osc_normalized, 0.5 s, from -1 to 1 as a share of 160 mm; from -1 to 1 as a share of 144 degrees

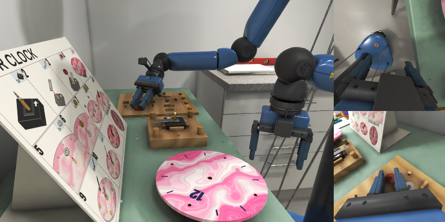R 628 -106 878, 41 72 -56, 87 -49 0, 28. L 280 208 851, 0 0 -100, 90 -43 0, 94. Base. Camera 574 682 1157, -6 -93 -36, -100 6 1

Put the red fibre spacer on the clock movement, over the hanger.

[-0.030, 0.054, 0.197, 0.001, 0.000, 0.010, 0.46, 0.000, 0.000, 0.000, 0.000, 0.000, 0.000, -1.00, 0.000, 0.000, 0.000]
